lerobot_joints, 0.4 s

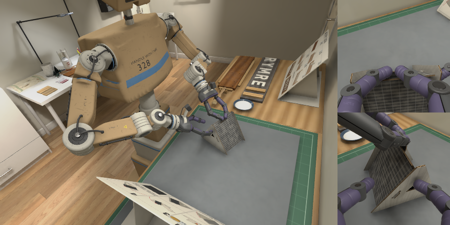R joints 42 54 -71 120 -13 -24 153, 429 -124 957, 58 65 -49, 75 -67 0, 54, tips 0 -35 146, 0 36 146. L joints 45 2 -68 97 -5 -72 146, 485 -72 989, 74 -36 -57, -44 -90 1, 3, tips 0 10 146, 0 -10 147. Torso joints 552. Base. Camera 677 -685 1529, -49 62 -61, 84 52 -14
{"right_j1.pos": 41.9, "right_j2.pos": 54.4, "right_j3.pos": -70.9, "right_j4.pos": 120.2, "right_j5.pos": -13.4, "right_j6.pos": -24.2, "right_j7.pos": 152.7, "right_grip.pos": 43, "right_thumb_x.pos": 0.0, "right_thumb_y.pos": -35.3, "right_thumb_z.pos": 145.6, "right_index_x.pos": 0.0, "right_index_y.pos": 35.6, "right_index_z.pos": 146.0, "left_j1.pos": 44.6, "left_j2.pos": 2.4, "left_j3.pos": -67.6, "left_j4.pos": 96.7, "left_j5.pos": -4.9, "left_j6.pos": -71.6, "left_j7.pos": 146.1, "left_grip.pos": 2, "left_thumb_x.pos": 0.0, "left_thumb_y.pos": 9.7, "left_thumb_z.pos": 145.8, "left_index_x.pos": 0.0, "left_index_y.pos": -9.5, "left_index_z.pos": 146.7, "t1.pos": 552.3, "forward.pos": 0.0, "left.pos": 0.0, "turn_left.pos": 0.0}

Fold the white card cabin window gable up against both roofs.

{"right_j1.pos": 43.5, "right_j2.pos": 52.8, "right_j3.pos": -72.0, "right_j4.pos": 119.4, "right_j5.pos": -14.2, "right_j6.pos": -25.5, "right_j7.pos": 153.6, "right_grip.pos": 42, "right_thumb_x.pos": 0.0, "right_thumb_y.pos": -34.8, "right_thumb_z.pos": 145.6, "right_index_x.pos": 0.0, "right_index_y.pos": 34.4, "right_index_z.pos": 146.9, "left_j1.pos": 44.5, "left_j2.pos": 2.4, "left_j3.pos": -67.6, "left_j4.pos": 96.4, "left_j5.pos": -5.2, "left_j6.pos": -71.7, "left_j7.pos": 146.0, "left_grip.pos": 4, "left_thumb_x.pos": 0.0, "left_thumb_y.pos": 12.6, "left_thumb_z.pos": 146.9, "left_index_x.pos": 0.0, "left_index_y.pos": -9.5, "left_index_z.pos": 146.3, "t1.pos": 551.9, "forward.pos": 0.0, "left.pos": -0.1, "turn_left.pos": 0.0}
